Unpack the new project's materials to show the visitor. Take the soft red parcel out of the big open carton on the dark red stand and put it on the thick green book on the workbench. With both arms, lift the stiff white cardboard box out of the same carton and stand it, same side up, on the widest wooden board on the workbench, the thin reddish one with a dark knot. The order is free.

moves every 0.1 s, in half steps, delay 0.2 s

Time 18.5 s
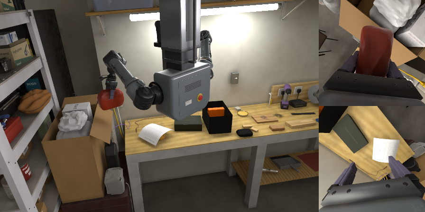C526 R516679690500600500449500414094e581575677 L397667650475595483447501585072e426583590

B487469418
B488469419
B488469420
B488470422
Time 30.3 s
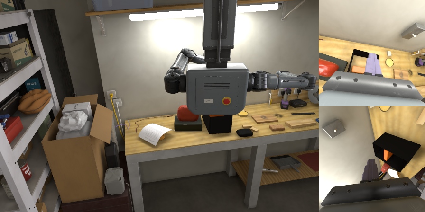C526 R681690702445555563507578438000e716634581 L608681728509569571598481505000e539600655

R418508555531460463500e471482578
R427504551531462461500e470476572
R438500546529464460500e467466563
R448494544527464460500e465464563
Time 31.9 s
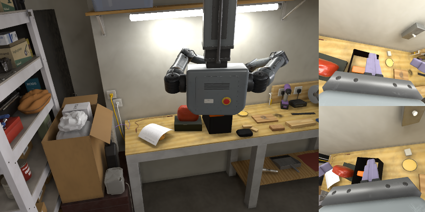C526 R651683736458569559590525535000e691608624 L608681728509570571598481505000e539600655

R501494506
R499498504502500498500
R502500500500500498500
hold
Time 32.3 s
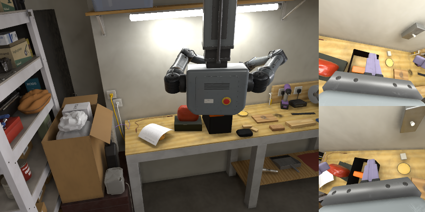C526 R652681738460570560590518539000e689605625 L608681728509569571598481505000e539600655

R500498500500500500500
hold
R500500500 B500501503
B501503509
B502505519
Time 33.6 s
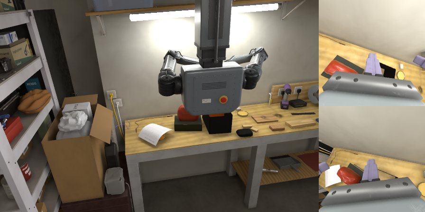C526 R604681754449570550580517557000e664605651 L564681735494569572595481526000e512600649

B507521577
B507522579
B506522580
B506522580
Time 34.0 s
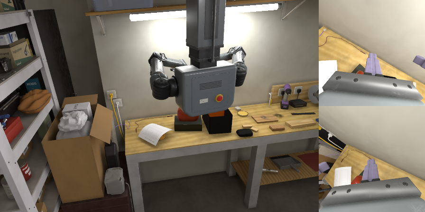C526 R551681760439570537565517574000e632605673 L516681732478569569587481546000e484600636

B507522578
B507521575
B506519571
B505518567
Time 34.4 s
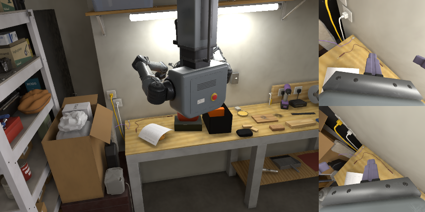C526 R493681753432570521545517587000e593605688 L466681717462569561573481566000e459600616

B505517560
B505515553
B504512546
B503510538
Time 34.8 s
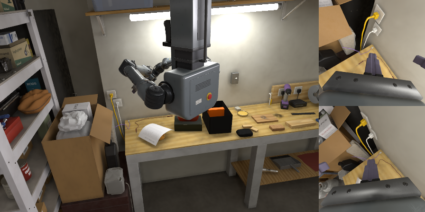C526 R452681738429570508528517594000e558605693 L432681698452569553560481578000e442600595

B503508529
B502505520
B501502510
B503499506
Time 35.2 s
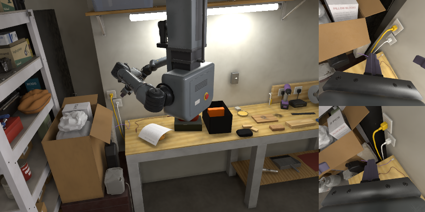C526 R424681723429570499516517597000e538605692 L410681680445570547549481585000e434600581

B511495514
B523491530
B534486545
B543482557
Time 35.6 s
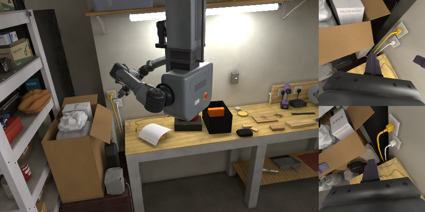C526 R416681719429570496512517598000e532605694 L404681676443570544545481587000e432600580

B549480565
B553480570
B553480569
B549481565
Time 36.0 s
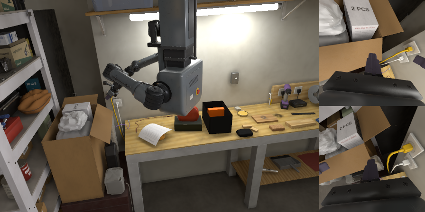C526 R381681714430570484495517598000e500605709 L376681670437569534530481594000e419600579

B542483557
B534486546
B524490532
B512495517
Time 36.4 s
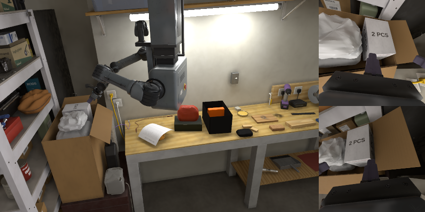C526 R340681701435570471476517595000e458605719 L344681656431569521511481598000e405600576

hold
hold
hold
hold
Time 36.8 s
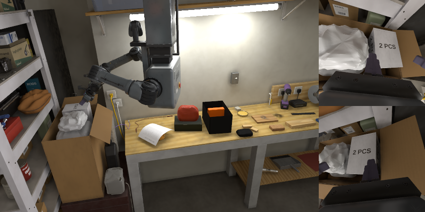C526 R328681695437570467470517594000e444605720 L334681650430570516505481598000e401600574

hold
R498502500 L498502500
R492506501 L491506503
R482514501 L481514503
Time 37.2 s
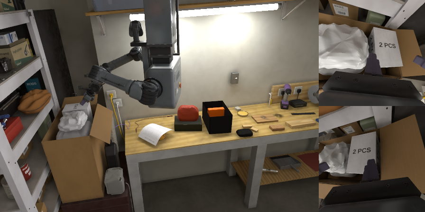C526 R328681695437570467470517594000e445605720 L335681650430570516505481598000e401600574

R467524503e476540484 L466524507
R455532503e466558474 L454532509e494550509
R451538504 L450536508e494560511
R451538502 L450538508e500562514
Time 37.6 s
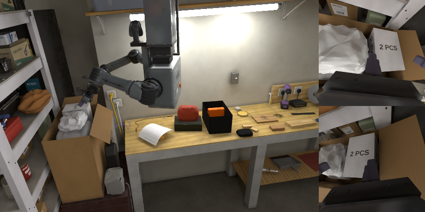C526 R323685695437570467470517594000e441610718 L329685651430570516505482598000e401603576

R461538502 L460538508e504556515
R471538503 L471538505e506550511
R482536501 L481536503e503544509
R490532498 L489532502
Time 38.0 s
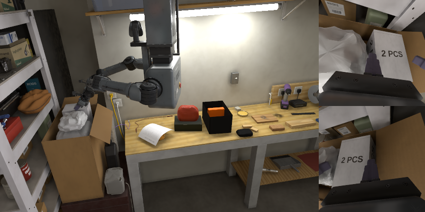C526 R313693696437570467470518594000e432621708 L319693653430570516504482598000e400617580

R494524499 L494524501
R496516499 L498516502
R498508498 L498508500
hold
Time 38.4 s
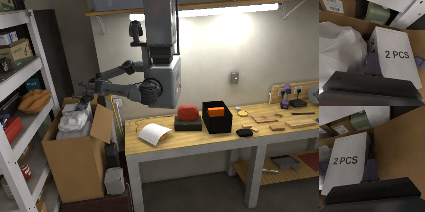C526 R311700696437570467470517594000e429628702 L317700653430570516505482598000e401624582

hold
hold
R500500498 L500500502
R501500494 L499502506
R502500488 L500502510
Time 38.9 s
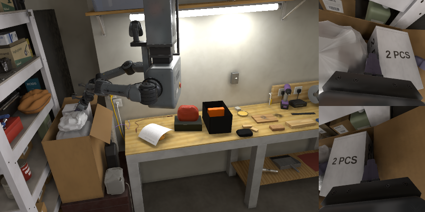C526 R311700696437570467470517594000e429629702 L317700653430569516505481598000e401625582

R503500484 L498500514
R501502484 L497500516
R502502478 L499500520
R502502474 L498500522
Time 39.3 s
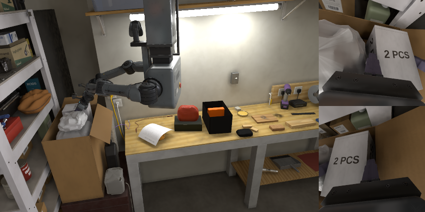C526 R312700694436570468471517594000e429628703 L317701655430570516504482598000e403626584

R501500470 L500500524e509516510
R501496470 L500494524
R501488470 L500486524
R501474470 L502472525
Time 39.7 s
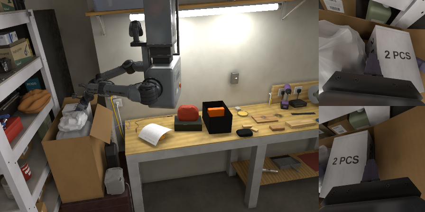C526 R312701694436570470473515595000e430627703 L316701655430570514503484599000e405629587

R501456470 L502454525
R499434471 L502432527
R501422472 L504418527
R504412474 L510408528
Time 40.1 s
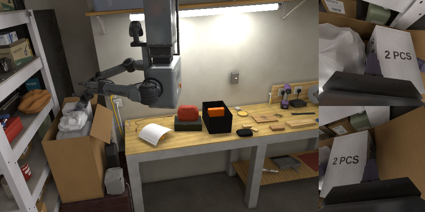C526 R313696694436571471474515595000e430624705 L317696655431571513502484599000e405627587

R509406473 L510404528
R509404473 L512402528
R511406473 L513402529
R518414475 L521410530
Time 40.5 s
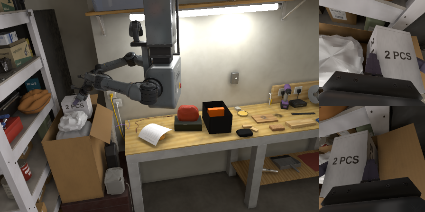C526 R315679695436572471474515595000e434613710 L319680655431571513502485599000e403616584

R532424477 L535422532
R550440480 L555438534
R564452480 L569450536
R570460481493490503500e565472549 L573458536e507460493
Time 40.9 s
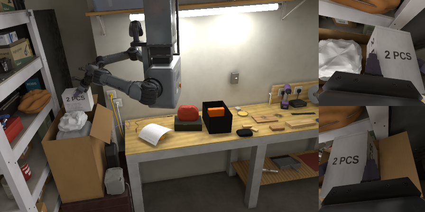C526 R321664696436571471474515595000e440603715 L325664656431571512502485599000e403606581

R566462481 L569462536508504503500e512460500
R550468478 L553468533
R532476477 L536474530
R514482474 L518480527
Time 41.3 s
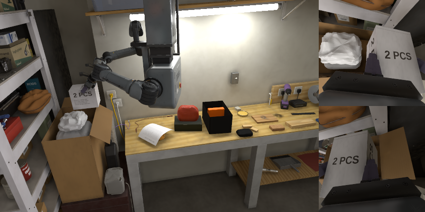C526 R336658698436571471473515595000e454596725 L340658658431571512502485599000e404598580

hold
hold
hold
hold
B498500500
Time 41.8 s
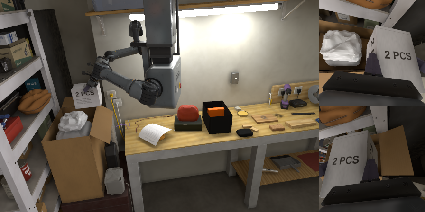C526 R339657698436571470473516595000e458596728 L344657659431571512501485599000e405597580

B495498500
B489496500
B483494500
B478492500
B473490500
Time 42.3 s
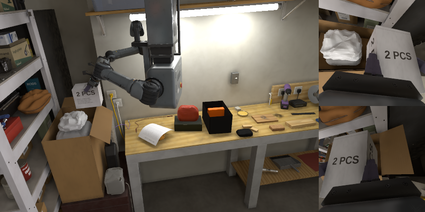C526 R341657698436571470473516595000e461596728 L346657659431571512501485599000e407597581

B468488500
B462486500
B458485500
B454483500
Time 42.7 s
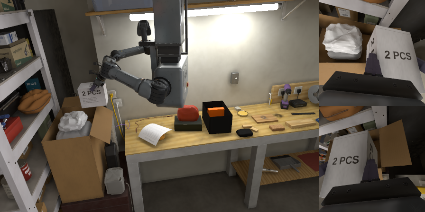C526 R354657700436571470473516595000e473596730 L358657661431571512501485599000e419597582

B450481500
B446480500
B443479500
B440478501
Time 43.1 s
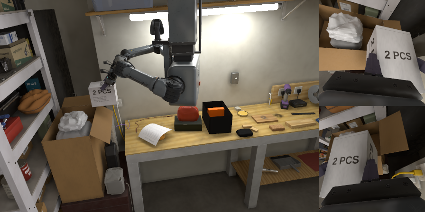C526 R375657703436571470473516595000e494596733 L379657664431571512501485599000e440597585

B437477501
B435476500
B434475500
B433475500
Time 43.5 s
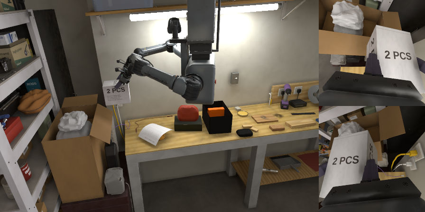C526 R403657706436571470473516595000e522596736 L407657667431571512501485599000e468597588

B432475500
B431475500
B432475500
B433475500
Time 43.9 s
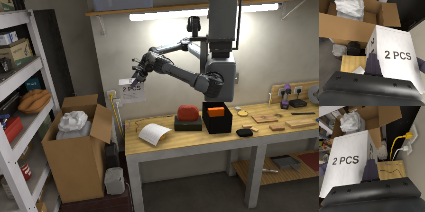C526 R434657710436571470473516595000e553596740 L438657671431571512501485599000e500597593

B434476501
B436476501
B438477500
B440478500
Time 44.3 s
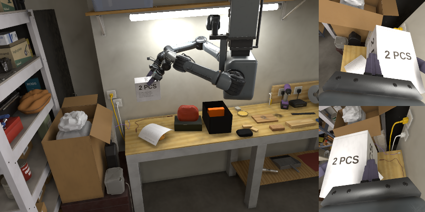C526 R465657715436571470473516595000e584596745 L470657675431571512501485599000e531597597

B443479500
B446480500
B450482500
B454483500
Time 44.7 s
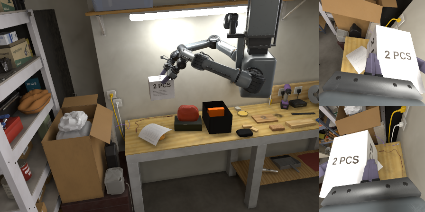C526 R493657718436571470473516595000e612596748 L498657679431571511501485599000e559597601

B458485500
B463486500
B468488500
B473490500
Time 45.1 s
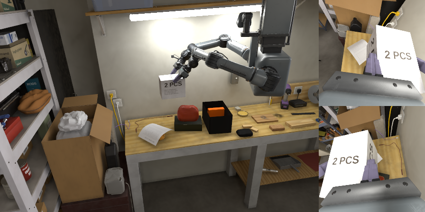C526 R515657721436571470473516595000e634596751 L520657682431571511501485599000e581597603

B478492500
B484494501
B490496500
B495498500
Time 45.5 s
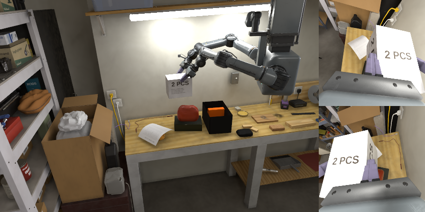C526 R527657723436571470473516595000e647596753 L532657684431571511501485599000e594597605

B497499500
B494498500
B489496500
R501488472 B482494500
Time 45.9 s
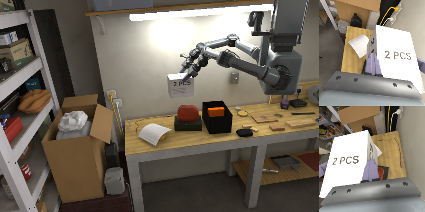C526 R531657723436571470473516595000e650596753 L536657684431571511501485599000e597597606

B476491500
B471489500
B467488500
B462486500
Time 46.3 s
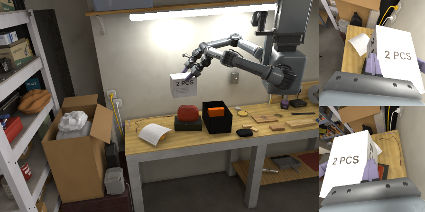C526 R539657724436571470473516595000e658596754 L543657685431571511501485599000e605597607

B457484501
B453483501
B449482500
B445480500
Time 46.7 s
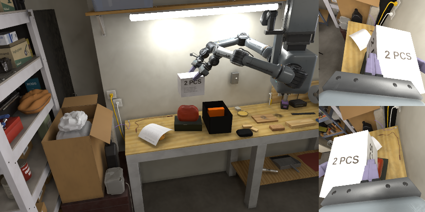C526 R556657726436571470473516595000e675596757 L561657687431571511501485599000e622597609

B442478500
B440478500
B438477500
B435476501
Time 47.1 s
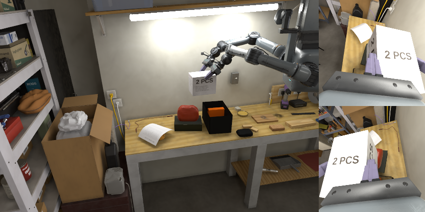C526 R581657730436571470473516595000e700596760 L586657690431571511501485599000e647597612

B433475501
B432475500
B432475500
B432475500
